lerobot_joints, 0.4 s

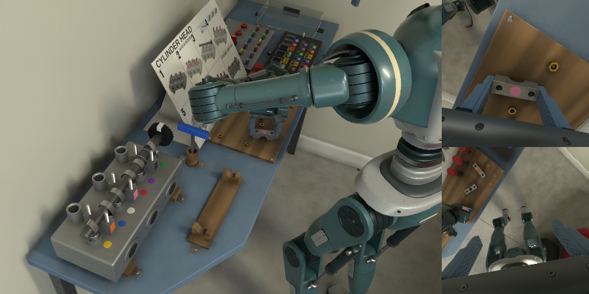R joints 120 32 -87 112 -59 97 -97, 342 -86 416, 0 0 -100, 0 -100 0, 110. L joints 56 49 -92 114 58 -75 37, 344 189 21, 0 1 -100, 55 84 0, 65. Torso joints 477. Base. Camera -415 815 942, 59 -37 -72, -47 -88 7
{"right_j1.pos": 119.9, "right_j2.pos": 32.3, "right_j3.pos": -87.4, "right_j4.pos": 112.3, "right_j5.pos": -59.4, "right_j6.pos": 96.9, "right_j7.pos": -97.5, "right_grip.pos": 100, "left_j1.pos": 56.2, "left_j2.pos": 49.5, "left_j3.pos": -92.4, "left_j4.pos": 114.4, "left_j5.pos": 57.5, "left_j6.pos": -74.9, "left_j7.pos": 36.8, "left_grip.pos": 59, "t1.pos": 477.0, "forward.pos": 0.0, "left.pos": 0.0, "turn_left.pos": 0.0}

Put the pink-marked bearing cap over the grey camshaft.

{"right_j1.pos": 119.9, "right_j2.pos": 32.3, "right_j3.pos": -87.4, "right_j4.pos": 112.3, "right_j5.pos": -59.4, "right_j6.pos": 96.9, "right_j7.pos": -97.4, "right_grip.pos": 100, "left_j1.pos": 61.0, "left_j2.pos": 55.5, "left_j3.pos": -88.6, "left_j4.pos": 122.5, "left_j5.pos": 63.7, "left_j6.pos": -80.4, "left_j7.pos": 35.2, "left_grip.pos": 50, "t1.pos": 477.0, "forward.pos": 0.0, "left.pos": -0.2, "turn_left.pos": 0.0}
